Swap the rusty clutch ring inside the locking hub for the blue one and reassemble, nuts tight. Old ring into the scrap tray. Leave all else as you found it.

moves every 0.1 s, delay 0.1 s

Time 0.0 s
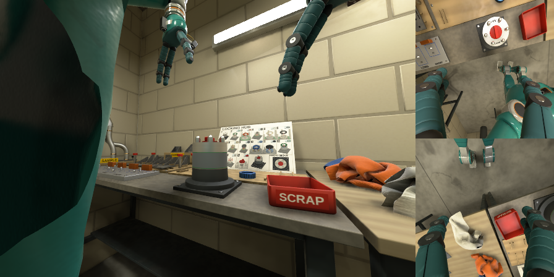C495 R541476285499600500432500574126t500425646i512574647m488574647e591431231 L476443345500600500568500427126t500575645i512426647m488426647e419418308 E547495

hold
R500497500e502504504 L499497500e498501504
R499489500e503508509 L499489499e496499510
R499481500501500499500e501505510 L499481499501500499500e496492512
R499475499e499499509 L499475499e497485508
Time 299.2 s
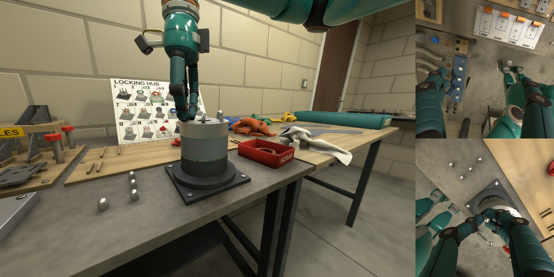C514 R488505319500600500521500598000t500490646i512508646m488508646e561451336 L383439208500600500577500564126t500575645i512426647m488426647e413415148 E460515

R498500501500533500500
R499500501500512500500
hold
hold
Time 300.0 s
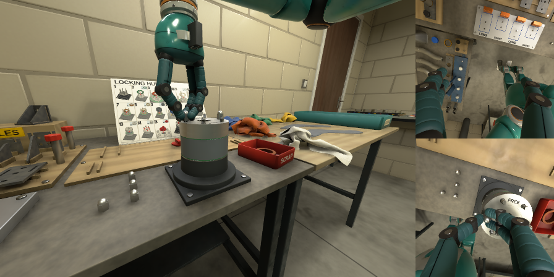C514 R488505319500600500568500573001t500490646i512508646m488508646e560450336 L383439208500600500577500564126t500575645i512426647m488426647e413415148 E460515

R501499501500474501500t500497500i500503500m500503500
R501499500500454500500t500496500i500504500m500504500e500501500
R501500500501445499500t500494499i500506500m500507500
R500500500500442500500t500494499m500507500
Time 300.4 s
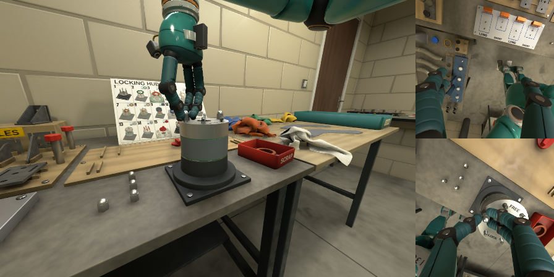C514 R488505319500600500537500593008t500486646i512511647m488512647e561451336 L383439208500600500577500564126t500575645i512426647m488426647e413415148 E460515

R501500500500442500500t500497499m500504500
R502500500500442500500m500501500
R501500500500442499500t500501500e501502501
R500500501500443499500
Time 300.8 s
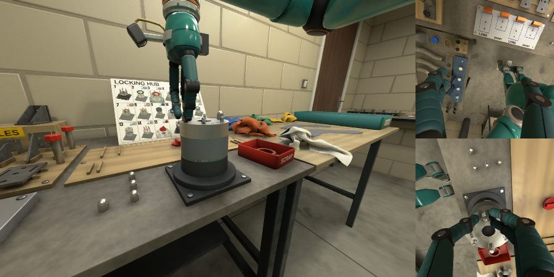C514 R489505319500600500452500588018t500482645i512516647m488517647e561453336 L383439208500600500577500564126t500575645i512426647m488426647e413415148 E460515

R500500501500443500500
R501500501500442500500
R501500501500442500500
R500500501500443500500e499502500
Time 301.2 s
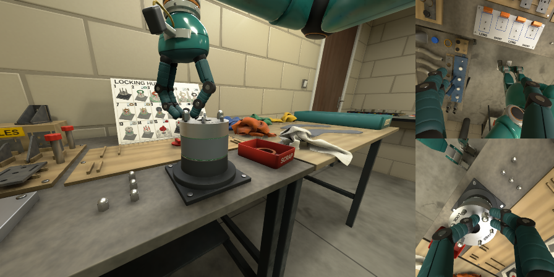C514 R489504319500600500402500520017t500482645i512516647m488517647e561455337 L383439208500600500577500564126t500575645i512426647m488426647e413415148 E460515

R499500501500443500500
R499500501500442500500
R499501501500442500500
R499500501501443500500
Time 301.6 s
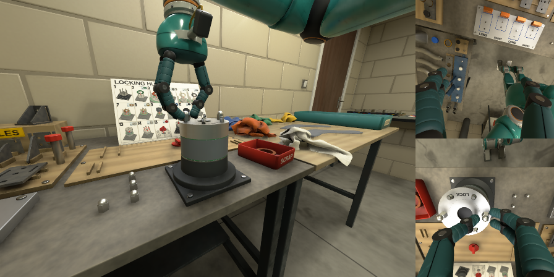C514 R489505320500600500422500438017t500482645i512516647m488517647e560457337 L383439208500600500577500564126t500575645i512426647m488426647e413415148 E460515

R499500500501443500500e499503501
R499500500500442499500
R499500500500442499500
R499500500500442500500e498502500
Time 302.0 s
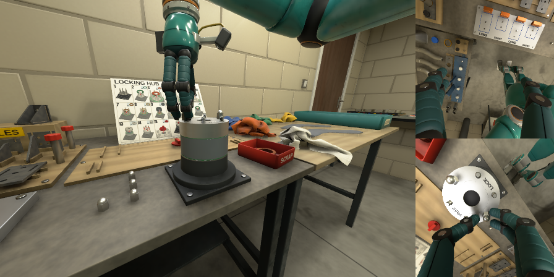C514 R488504320500600500497500400017t500482645i512516647m488517647e559459337 L383439208500600500577500564126t500575645i512426647m488426647e413415148 E460515

R500500500500443500500
R499500499500443500500
R499501499500442500500
R499500500500446500500t500504500i500496500m500496500
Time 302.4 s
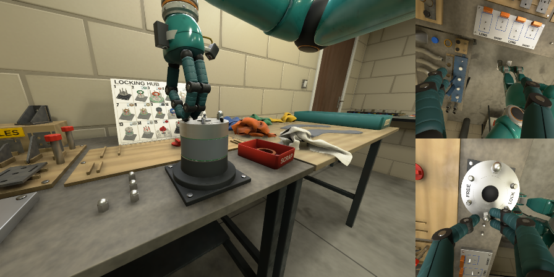C514 R488505320500600500575500434017t500482645i512516647m488517647e558461338 L383439208500600500577500564126t500575645i512426647m488426647e413415148 E460515

R499501499500467500500i500495500m500495500
Rt500504500i500495500m500495500
R500500500500498500500t500504500i500495500m500495500
Rt500504500i500495500m500495500
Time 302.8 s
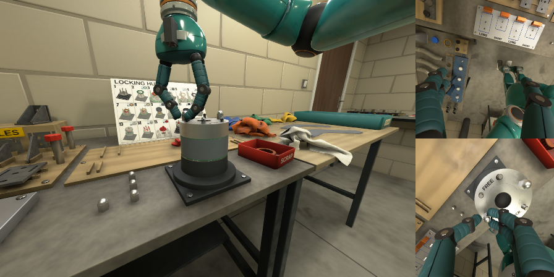C514 R488505319500600500598500479009t500486645i512512647m488513647e558463338 L383439208500600500577500564126t500575645i512426647m488426647e413415148 E460515

Rt500504500i500494500m500498500
Rt500504500i500494499m500500499
Rt500502499i500498499m500497499
Rt500505498i500496498m500493498
Rt500506497i500495497m500492497
R500500500500504500500i500494497
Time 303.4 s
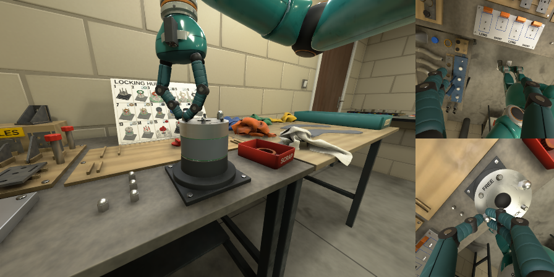C514 R488505320500600500598500480003t500490645i512509647m488511647e558463338 L383439208500600500577500564126t500575645i512426647m488426647e413415148 E460515

R500500501500524500500t500507497i500494497
R500499501500546500500e503492499
R501499501500556500500i500494498m500493498
R501500501500557500500t500508497
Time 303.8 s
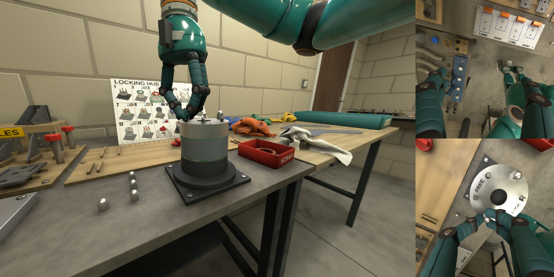C514 R488505320500600500585500447001t500490645i512508646m488509646e558462338 L383439208500600500577500564126t500575645i512426647m488426647e413415148 E460515

R501500501500557500500t500509496i500493497m500492497
R501499500500558500500t500510496i500492497m500492497
R501500500500558500500t500508496i500493497e503493499
R501500500500558500500t500509496
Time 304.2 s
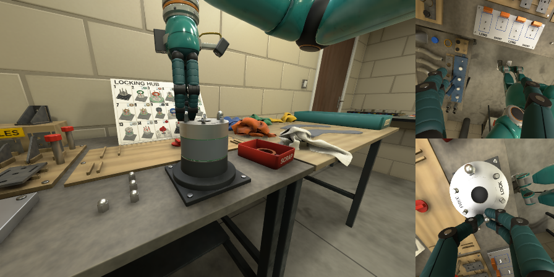C514 R489505320500600500514500401001t500490645i512508647m488509647e559460337 L383439208500600500577500564126t500575645i512426647m488426647e413415148 E460515

R501499499500558500500
R500500499500557500500
R500500499500557500500
R500500499500558500500e502493499
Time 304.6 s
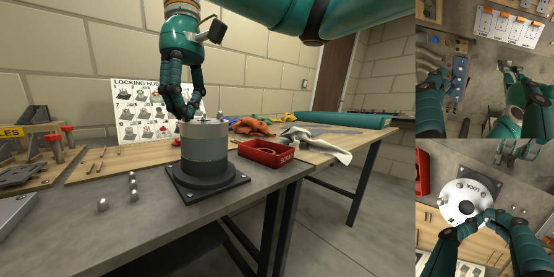C514 R489505320500600500433500426001t500490645i512508646m488508647e560458337 L383439208500600500577500564126t500575645i512426647m488426647e413415148 E460515

R499500499500558500500
R499500499500558500500
R499500499500557501500
R499500499500557500500
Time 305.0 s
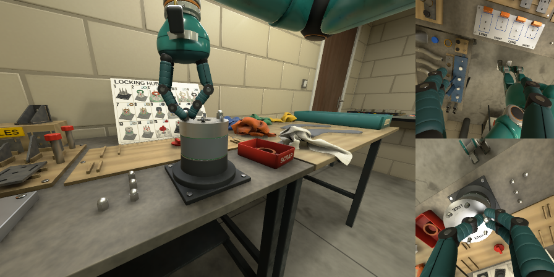C514 R489505319500600500400500504001t500490645i512507646m488508646e561455337 L383439208500600500577500564126t500575645i512426647m488426647e413415148 E460515

R498500499500558500500e499494499
R498500499500558500500
R498500500500558500500
R498500500500558500500t500511495
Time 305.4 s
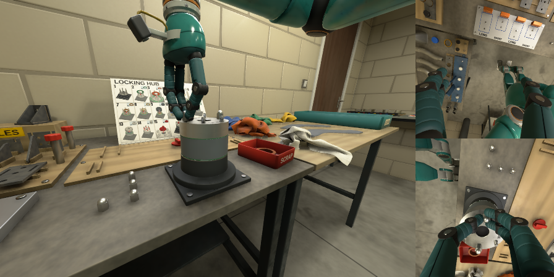C514 R489505319500600500439500579001t500490645i512507646m488508646e561453336 L383439208500600500577500564126t500575645i512426647m488426647e413415148 E460515

R498500500500558500500e501494499
R498500500500557500500
R498500501501557500500
R498500501501554500500
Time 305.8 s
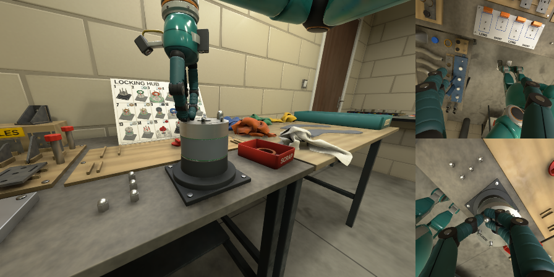C514 R488505319500600499521501598000t500490645i512507646m488508646e560451336 L383439208500600500577500564126t500575645i512426647m488426647e413415148 E460515

R499500501500534501500
hold
hold
hold
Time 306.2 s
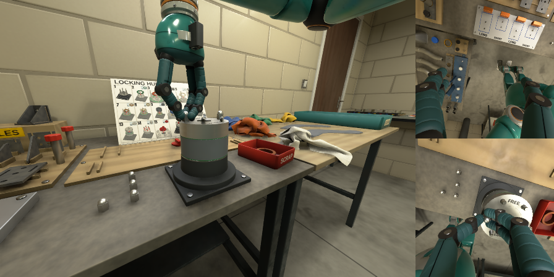C514 R488505319500600500567500574000t500490645i512507646m488508647e560451336 L383439208500600500577500564126t500575645i512426647m488426647e413415148 E460515

R500500500500501500500t500505498i500497499m500496499
R500500500500502500500t500499500i500499500m500499500
R500500501500500500500t500498500i500501500m500501500
R500500501500494500500t500497500i500503500m500503500
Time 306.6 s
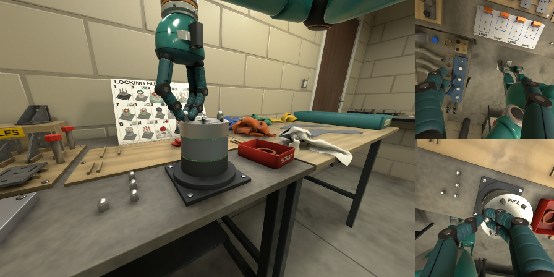C514 R488505319500600500568500573002t500489645i512508647m488509647e561451336 L383439208500600500577500564126t500575645i512426647m488426647e413415148 E460515

R500499500500475500500t500497500i500504500m500504500e501499500
R501498500500454500500t500494500i500508500m500507500
R501499500500444500500t500495500i500507500m500507499
R501499500500443500500t500497500i500505500
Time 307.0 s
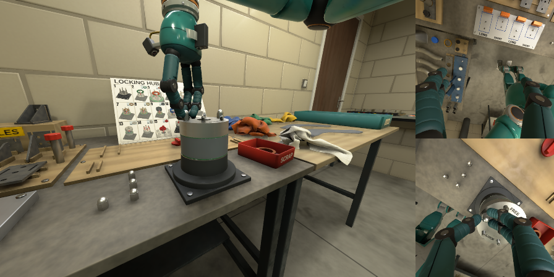C514 R488504319500600500526500596012t500484646i512513647m488514647e561450336 L383439208500600500577500564126t500575645i512426647m488426647e413415148 E460515

R501500500501443499500m500502500e499503501
R501500500501442500500
R501501500500442500500
R501500501500443499500m500499500e500504501
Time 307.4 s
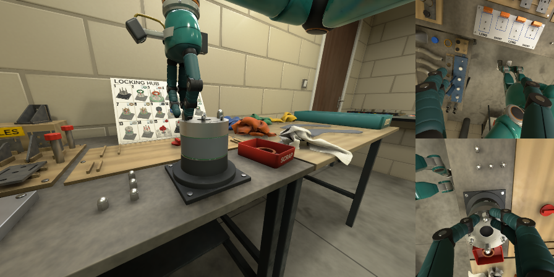C514 R489504319500600500443500582017t500482646i512517647m488517647e561452336 L383439208500600500577500564126t500575645i512426647m488426647e413415148 E460515

R500500501500442499500
R500500501500442500500
R500500501500443500500e500502500
R500500501500443500500
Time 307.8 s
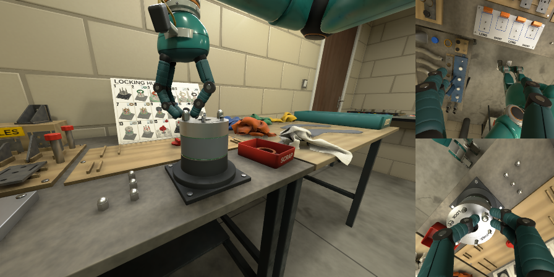C514 R489504319500600500400500509017t500482646i512517647m488517647e561455337 L383439208500600500577500564126t500575645i512426647m488426647e413415148 E460515

R500500501500442500500
R500501501500442499500
R499500501500443500500
R499500500500443500500
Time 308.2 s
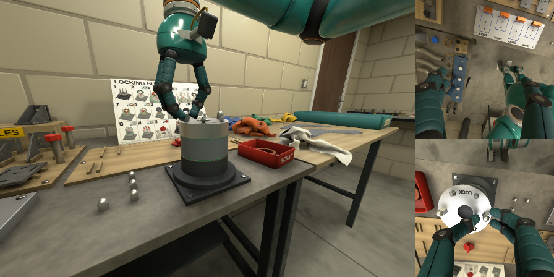C514 R489504320500600500429500429017t500482646i512517647m488517647e560457337 L383439208500600500577500564126t500575645i512426647m488426647e413415148 E460515

R499500500501442500500e499503501
R499500500501442500500
R499500500500443500500
R499500500500443499500
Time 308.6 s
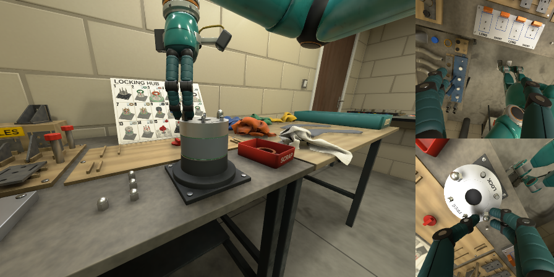C514 R488504320500600500508500400017t500482646i512517647m488517647e560459337 L383439208500600500577500564126t500575645i512426647m488426647e413415148 E460515

R499500500500442499500e498504501
R499500500500442500500
R499501499500442500500
R499502499500447500500t500504500i500496500m500496500e497503500
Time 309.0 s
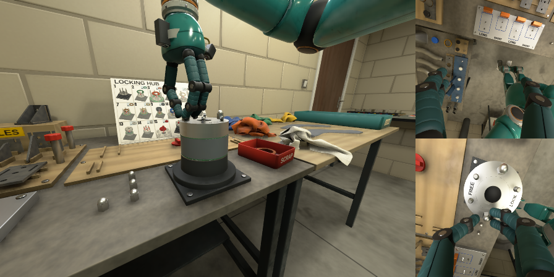C514 R488504320500600500582500442017t500482646i512517647m488517647e559461338 L383439208500600500577500564126t500575645i512426647m488426647e413415148 E460515

R499501500500467500500t500505500i500495500m500495500
R500500500500488500500t500505500i500495500m500495500
Rt500505500i500495500m500495500
Rt500505500i500495500m500495500
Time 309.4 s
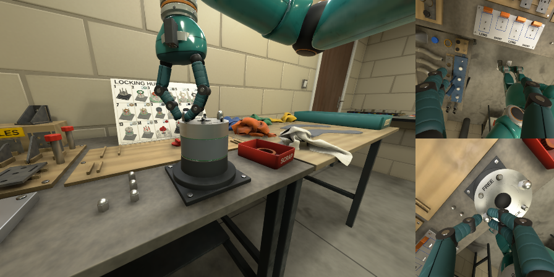C514 R488505320500600500598500480008t500487646i512512647m488512647e558463338 L383439208500600500577500564126t500575645i512426647m488426647e413415148 E460515

Rt500505500i500494500m500495500
Rt500500499i500494500m500500499
Rt500503499i500497499m500497499
Rt500507496i500496497m500494497
Rt500511496i500494496m500492497
R499500500500504500500t500508497i500495498m500494498
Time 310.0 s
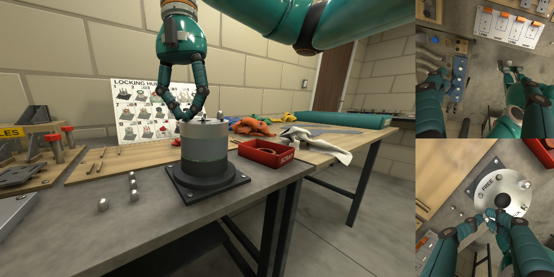C514 R488505320500600500598500479002t500490645i512508647m488510647e558463338 L383439208500600500577500564126t500575645i512426647m488426647e413415148 E460515

R500499501500524500500i500495498m500494498
R501499501500546500500t500507497
R501500501500555500500m500493497
R501500501500557500500t500508496i500494497
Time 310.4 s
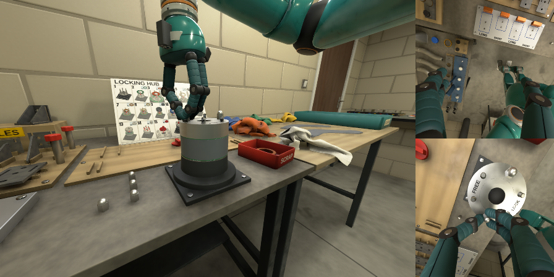C514 R488505320500600500578500438001t500491645i512508647m488510647e558462338 L383439208500600500577500564126t500575645i512426647m488426647e413415148 E460515

R501500500500558500500t500509496m500492497e503493499
R501500500500558500500t500510496i500493497
R501499500500558500500
R501499499500557500500
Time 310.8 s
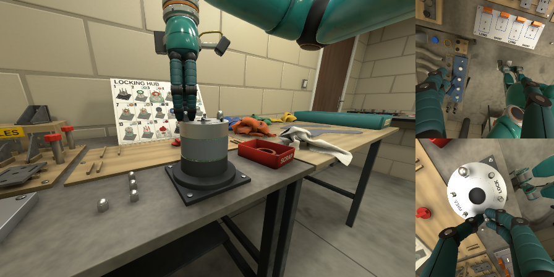C514 R489505320500600500502500400001t500491645i512508646m488509647e559460337 L383439208500600500577500564126t500575645i512426647m488426647e413415148 E460515

R500500499500557500500t500510495m500492497
R500500499500558500500e502492499
R500499499500558501500
R500499499500557501500
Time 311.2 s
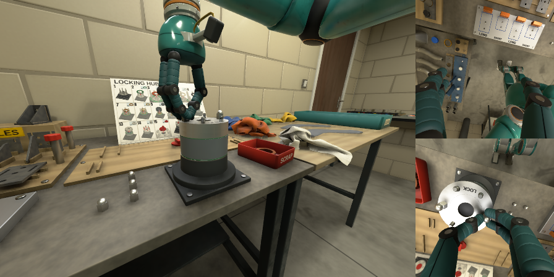C514 R489505320500600500425500434000t500491645i512508646m488509646e560457337 L383439208500600500577500564126t500575645i512426647m488426647e413415148 E460515

R499500499500557500500
R499500499500558500500
R499499499500558500500
R498499499500558500500e500493499
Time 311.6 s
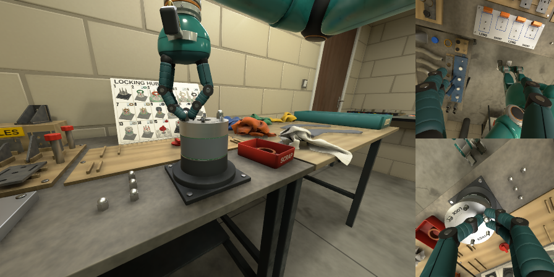C514 R489505319500600500401500515000t500490645i512508646m488508646e561456337 L383439208500600500577500564126t500575645i512426647m488426647e413415148 E460515

R498500499500558500500
R498500499500558500500
R498500500500557500500
R498500500500557500500
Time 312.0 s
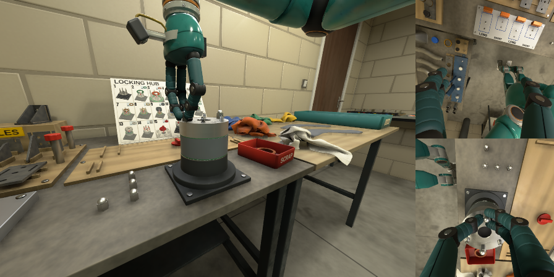C514 R489505319500600500448501585000t500490645i512507646m488508646e561454336 L383439208500600500577500564126t500575645i512426647m488426647e413415148 E460515

R498499500500558501500e500493498
R498500501501558501500
R498500501500558500500
R498500501500554500500
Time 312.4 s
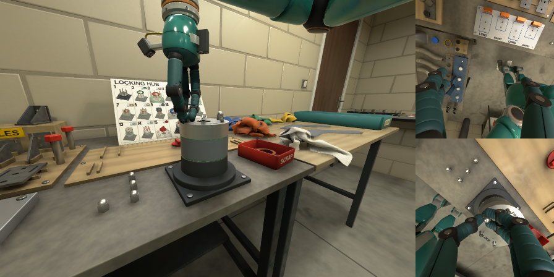C514 R488506319500600500532500595000t500490645i512507646m488509647e561452336 L383439208500600500577500564126t500575645i512426647m488426647e413415148 E460515

R499500501500533500500
R500499501500512500500
hold
hold
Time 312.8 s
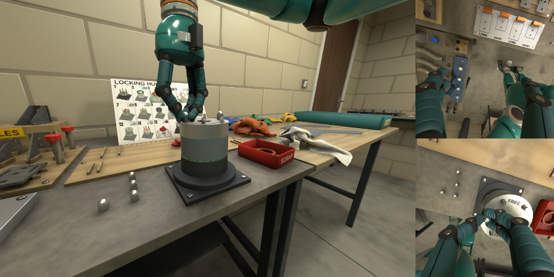C514 R488505319500600500567500574000t500490645i512507646m488509647e560451336 L383439208500600500577500564126t500575645i512426647m488426647e413415148 E460515

R500499500500500500500t500508497i500496499m500495498
R500499500500501500500t500503499i500499499m500498499
R500499501500500500500t500499500i500501500m500501500
R500499501500495500500t500498500i500502500m500502500
R501498501500475500500t500497500i500503500m500503500e500497499
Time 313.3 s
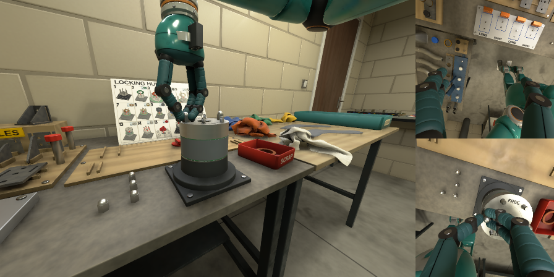C514 R488505319500600500567500574002t500489646i512508646m488509647e560451336 L383439208500600500577500564126t500575645i512426647m488426647e413415148 E460515

R501498500500454500500t500496500i500504500m500504500
R501499500500444500500t500492500i500508500m500508500
R501500500500442500500t500493499m500508499
R501500500500443500500t500496500m500505500
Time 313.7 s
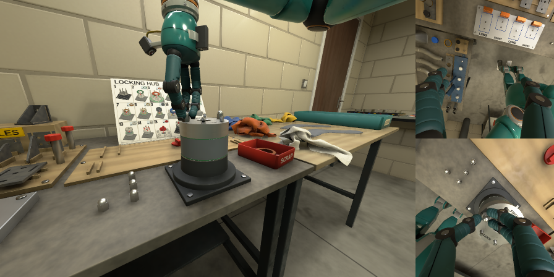C514 R488504319500600500516500599012t500484646i512512646m488514647e561451336 L383439208500600500577500564126t500575645i512426647m488426647e413415148 E460515

R501500500500443500500m500501500
R501500500500442500500t500501500e499502500
R501501500500442499500
R501500501500443500500
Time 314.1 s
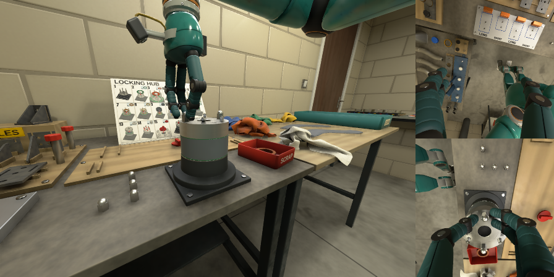C514 R489504319500600500434500575020t500480646i512517647m488518647e561454336 L383439208500600500577500564126t500575645i512426647m488426647e413415148 E460515

R500500501500443500500
R500500501500443500500e500504501
R500500501500442500500
R500500501501442500500
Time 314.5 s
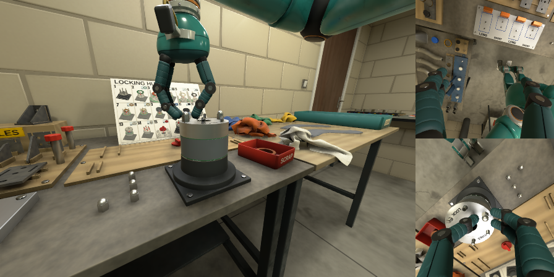C514 R489504319500600500400500499019t500481646i512517647m488518647e561456337 L383439208500600500577500564126t500575645i512426647m488426647e413415148 E460515

R499500501501443500500e499504501
R499500501500443500500
R499500501500443499500
R499500500500443499500e498503501
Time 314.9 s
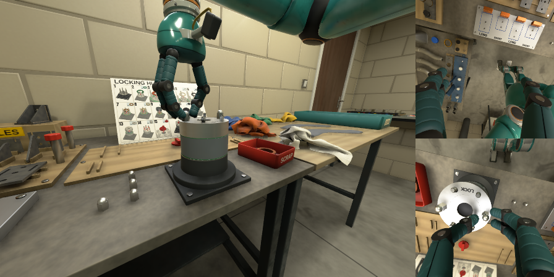C514 R489504320500600500437500423019t500481646i512517647m488518647e560458337 L383439208500600500577500564126t500575645i512426647m488426647e413415148 E460515

R499500500500442500500
R498500499500442500500
R498501497500443500500
R498501496500443500500
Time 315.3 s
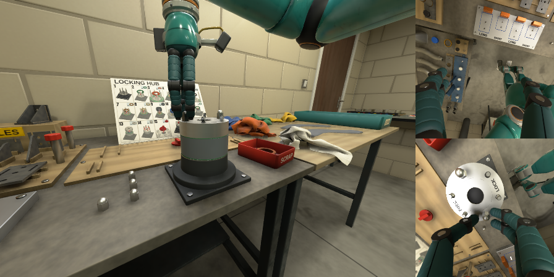C514 R488504320500600500519500402019t500481646i512517647m488518647e559460338 L383439208500600500577500564126t500575645i512426647m488426647e413415148 E460515

R499502497500446500500t500504500i500496500m500496500e498503500
R500501498500467500500t500505500i500495500m500495500
R500500499501488500500t500505500i500495500m500495500
R500501499500498500500t500505500i500495500m500495500
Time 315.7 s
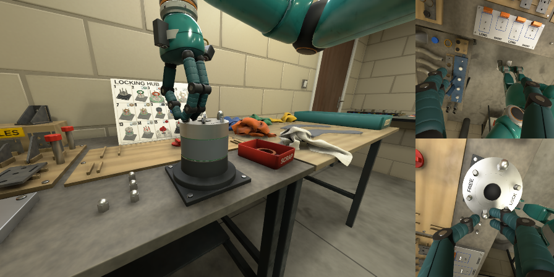C514 R488505318500600500578500438014t500484646i512515647m488515647e558462338 L383439208500600500577500564126t500575645i512426647m488426647e413415148 E460515

R500500500t500505500i500495500m500495500
Rt500505500i500499500m500495500
Rt500500499m500495500
Rt500499499i500500499m500495500
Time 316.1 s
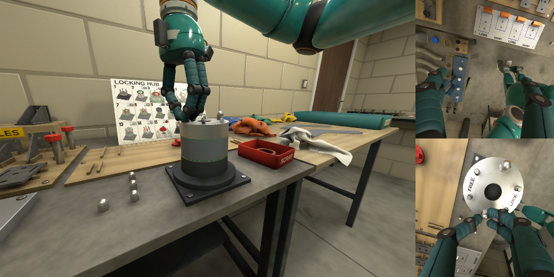C514 R488505318500600500580500439006t500488646i512512647m488510647e558462338 L383439208500600500577500564126t500575645i512426647m488426647e413415148 E460515

Rt500506498i500495498m500497499
Rt500514495i500489496m500493496
Rt500518493i500486495m500491495
Rt500517492i500486494
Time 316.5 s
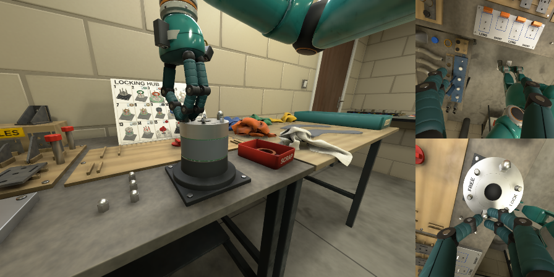C514 R488505318500600500579500439002t500489645i512512647m488505646e558462338 L383439208500600500577500564126t500575645i512426647m488426647e413415148 E460515

R501500500500504500500t500517491i500483493m500494497
R501500500500524500500t500518490i500481492m500494497
R500500501500545500500t500519490m500494497
R500500501500555500500m500494497
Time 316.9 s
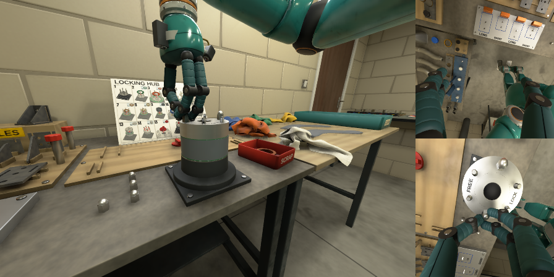C514 R487505319500600500569500428000t500491645i512512647m488499643e558462338 L383439208500600500577500564126t500575645i512426647m488426647e413415148 E460515

R500500501500558500500
R500500501500558500500e500492499
R500500501500558500500
R500500501499558500500
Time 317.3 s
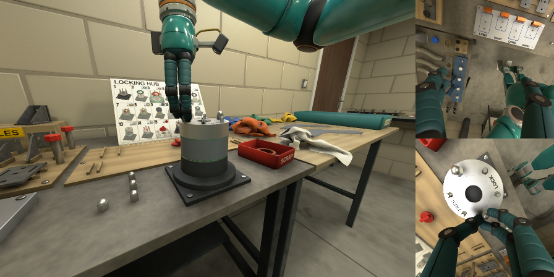C515 R487505320500600501492501400000t500491645i512512647m488498642e558460337 L383439208500600500577500564126t500575645i512426647m488426647e413415148 E460515

R500500501499558501500
R501499500500557501500
R500499500500557500500e503493499
R500500500500558500500
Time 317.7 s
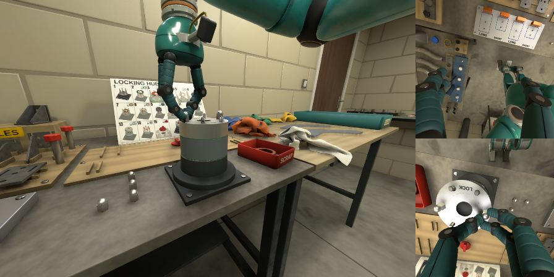C514 R488505321500600500419500441000t500491645i512512647m488498642e559458337 L383439208500600500577500564126t500575645i512426647m488426647e413415148 E460515

R500499499500558501500
R500499499500558501500
R500500499500558500500
R499500499500558500500e502494499
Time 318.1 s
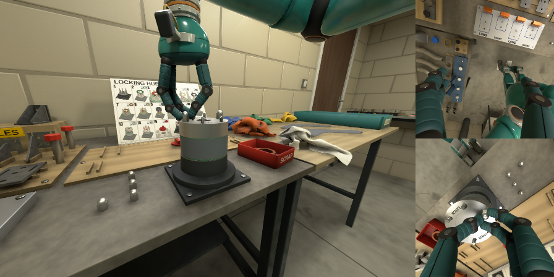C514 R489505321500600500403500524000t500491645i512512647m488498642e561456337 L383439208500600500577500564126t500575645i512426647m488426647e413415148 E460515

R499499499501556501500
R499499500501548501500
R499500500500539500500
R498500500500535500500
